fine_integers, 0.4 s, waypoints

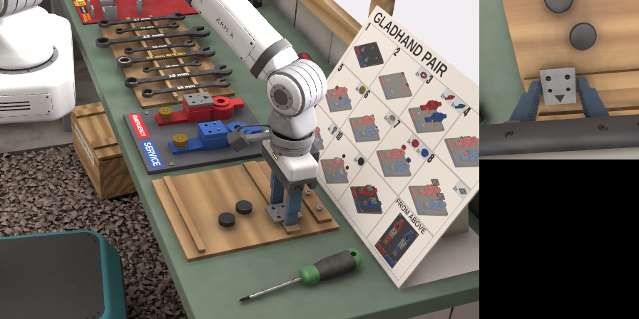R 496 -545 28, 1 0 -100, -16 99 0, 47. Base. Camera 193 -1447 775, 20 80 -57, 98 -20 5
49610,-54522,2812,-2449,31267,-39,4672,0,0,0

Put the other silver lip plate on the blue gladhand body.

49632,-54519,3090,-2450,31267,-42,2799,19,0,0
